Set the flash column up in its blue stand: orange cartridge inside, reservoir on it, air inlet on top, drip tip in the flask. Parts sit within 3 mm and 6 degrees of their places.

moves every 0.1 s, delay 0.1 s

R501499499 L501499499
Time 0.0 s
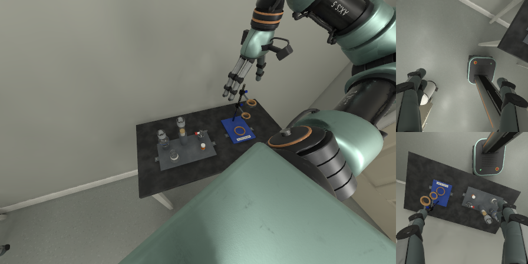C553 R539561343500600500422500438126t500425646i512574647m488574647e607536321 L396580233500600500578500562126t500575645i512426647m488426647e402505155

R501497499e500498500 L501497499
R501492499e500493500 L500492499e499494500
R500485499e500485500 L500485499e498488499
R500478498e501474497 L500478498e500480500
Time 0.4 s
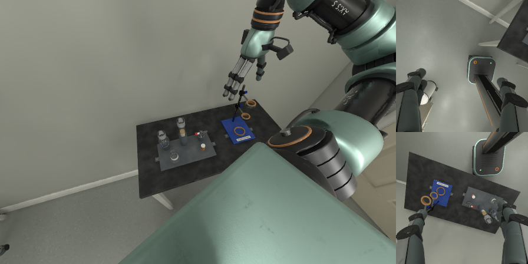C553 R539561343500600500422500438126t500425646i512574647m488574647e607537321 L396579233500600500578500562126t500575645i512426647m488426647e403506155

R500473498e503457487 L501473498e504472501
R500471499e503453485 L501472499e506471501
R501473499e501465493 L501474499e503474501
R500478499e500480501 L501478499e499479500
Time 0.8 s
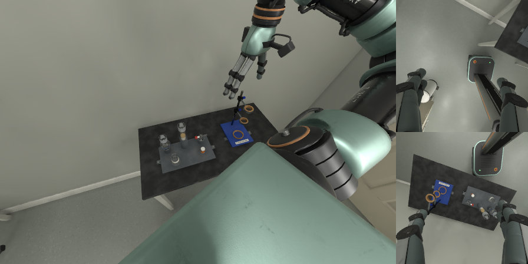C553 R539559343500600500422500438126t500425646i512574647m488574647e608529317 L396578233500600500578500562126t500575645i512426647m488426647e404503156

R500478500e500478500 L500478500e500478500
R500477500e500478500 L500478500e500478500
R501477499e500478500 L500478499e500478500
R501478498e500479500 L501478498e500479500
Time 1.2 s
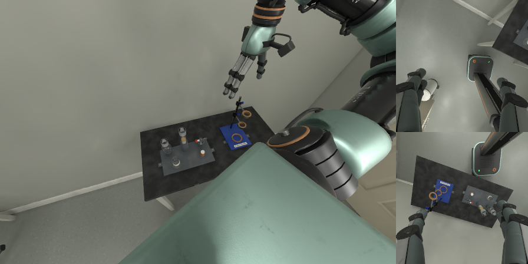C553 R539560343500600500422500438126t500425646i512574647m488574647e608529316 L396578233500600500578500562126t500575645i512426647m488426647e404503155

R500479498e500481501 L501479498e499480500
R500479498e500482502 L501479499e499480500
R500481499e499490507 L500481499e497482500
R501486499e496507516 L500486499e494487499
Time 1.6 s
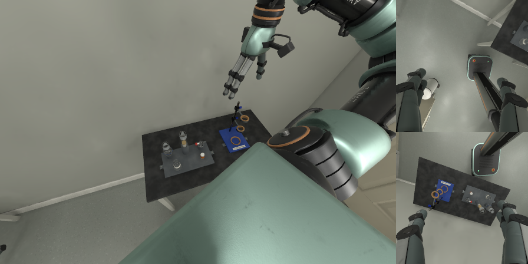C553 R539560343500600500422500438126t500425646i512574647m488574647e608531318 L396578233500600500578500562126t500575645i512426647m488426647e404504155

R501493499e497511513 L501493499e495495499
Re499504504
R501499499e501498499
Re500498499
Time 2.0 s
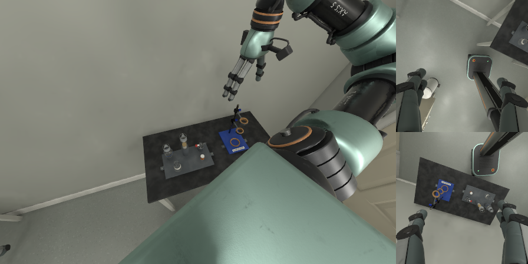C553 R539561343500600500422500438126t500425646i512574647m488574647e607536321 L396580233500600500578500562126t500575645i512426647m488426647e402505155

hold
B499500499
B492502495
B479506487
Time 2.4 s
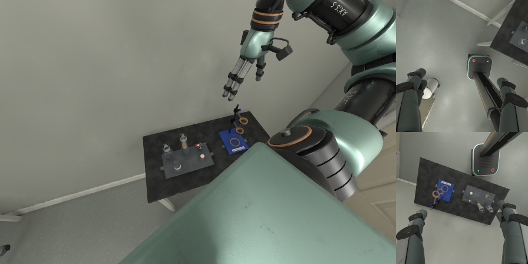C553 R539562343500600500422500438126t500425646i512574647m488574647e607536321 L396580233500600500578500562126t500575645i512426647m488426647e402506155

B464511477
B451515469
B444518465
B442518463
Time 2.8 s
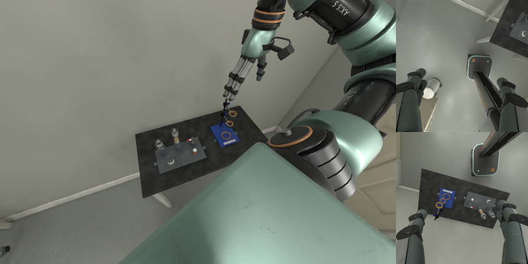C553 R539561342500600500422500438126t500425646i512574647m488574647e608537320 L397579232500600500578500562126t500575645i512426647m488426647e402507153

B448517466
B457513472
B470509480
B485504489
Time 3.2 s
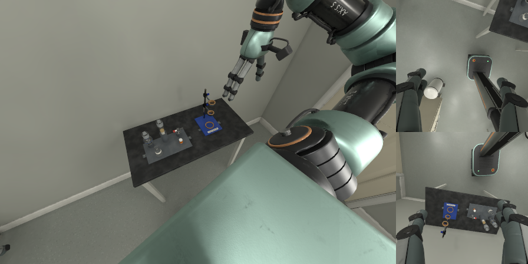C552 R538561343500600501422500438126t500425646i512574647m488574647e604536326 L396579233500600500578500562126t500575645i512426647m488426647e401506158

hold
hold
hold
hold
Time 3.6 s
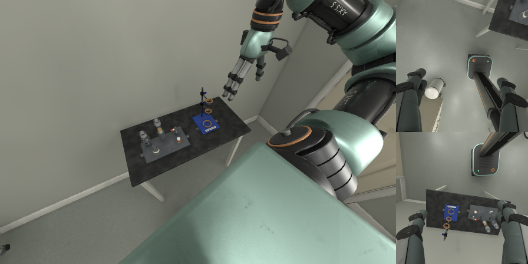C553 R539562343500600500422500438126t500425646i512574647m488574647e608536320 L396580233500600500578500562126t500575645i512426647m488426647e403506154

hold
R497500500499500504500t500501500i500499500m500499500 B500500500
R488503509496500509500t500510500i500490500m500490500
R475509522492501516500t500512500i500488500m500488500e490522516
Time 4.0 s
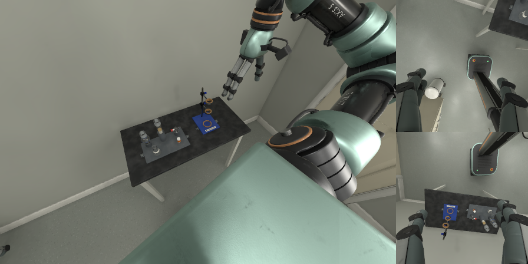C553 R537562344496600499422497438126t500426646i512573647m488573647e607538323 L396580233500600500578500562126t500575645i512426647m488426647e402506156

R465514532488501521500t500511500i500489500m500489500
R459520535485501526500t500508499i500490499m500490499
R456525533482502528500t500506500i500489500m500489500
R456531529481503528500t500506500i500489500m500489500
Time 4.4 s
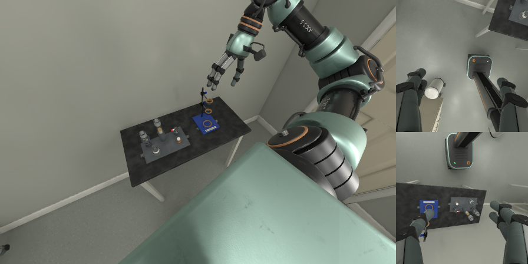C553 R520570357461589478430455445099t500440646i512556647m488556647e599557331 L396579233500600500578500562126t500575645i512426647m488426647e402505155

R458536525480504527500t500506500i500488500m500488500
R461542521480505527500t500507500i500489500m500489500
R465546517480507527500t500508500i500496500m500496500
R473545512482509526500t500508500i500495500m500495500
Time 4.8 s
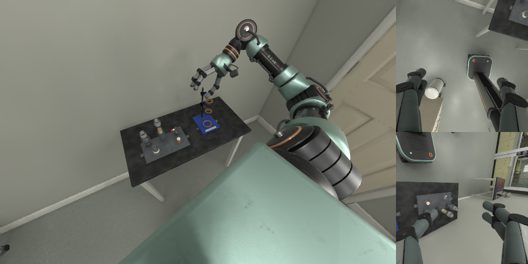C553 R503586367430558460452419467079t500448646i512544647m488544647e592578332 L396579233500600500578500562126t500575645i512426647m488426647e402506155

R478545508483511527500t500509500m500496500
R485541504486515525500t500498500i500499500m500499500
R490537502488518524500t500507499i500492499m500492499
R494530500490521521500t500501500i500498500m500499500
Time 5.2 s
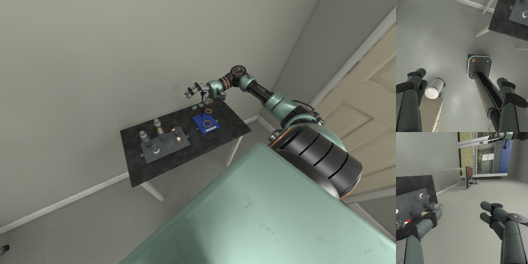C553 R495601369410524465478403491072t500453646i512542647m488542647e592588326 L396579233500600500578500562126t500575645i512426647m488426647e402506154

R495525499491524518500t500504500i500499500
R494521498491527514500t500502500
R494517497491527511500
R494517496488528507500t500502500
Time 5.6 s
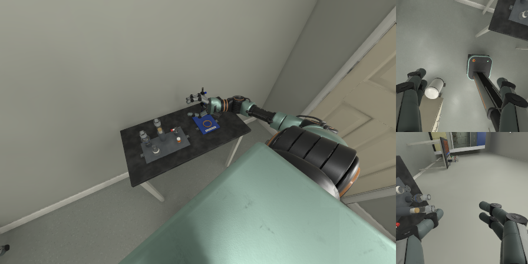C553 R492612370400496502504401509066t500457646i512540647m488540647e601593312 L396579233500600500578500562126t500575645i512426647m488426647e402506155

R495518497486528504500
R495520497484526501500
R495522497482524498500
R495526497478523496500
